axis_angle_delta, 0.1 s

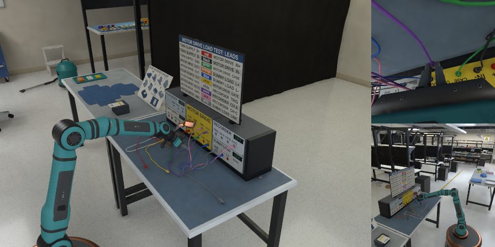R 917 -25 57, 66 -25 -71, 34 94 0, 11. Camera -125 -1305 1070, 56 69 -46, 77 -64 -2

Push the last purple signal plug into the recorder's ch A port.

position: -5.4 -0.3 5.2; rotation: 0.13 -0.09 0.99 3.0; gripper: 0.0
